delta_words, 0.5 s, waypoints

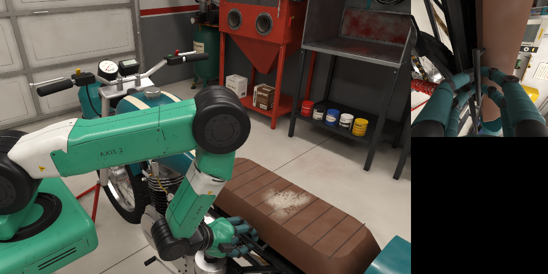R 119 638 607, 78 44 44, 34 -89 29, 0, tips 19 -5 146, 18 6 146, -18 4 144, -18 -6 146. Camera 1491, 0 48 88, 100 0 0

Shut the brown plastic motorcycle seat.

R left 2 down 9 near 2 tipaway 0t499513493i500480489m500486493r500519490
